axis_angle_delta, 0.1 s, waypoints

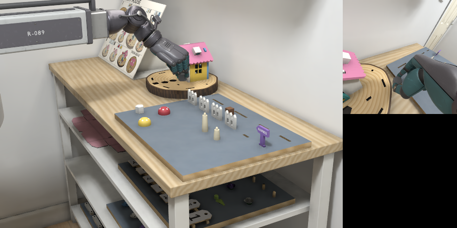R 697 -6 92, 35 19 -92, 47 -88 0, 3, tips 16 30 122, 16 62 122, 7 33 70, -8 28 65, -17 31 57. Base. Camera 16 -1266 505, 42 83 -36, 89 -46 -3

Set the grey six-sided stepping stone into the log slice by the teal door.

position: 0.9 5.1 -0.3; rotation: 0.01 0.09 1.00 3.9; gripper: 0.0; thumb: 0.1 1.7 -0.6; index: 0.3 -1.4 -0.4; middle: 0.0 0.0 0.1; ring: 0.0 0.0 -0.1; little: 0.1 0.0 0.1
base: 0.0 0.0 0.0
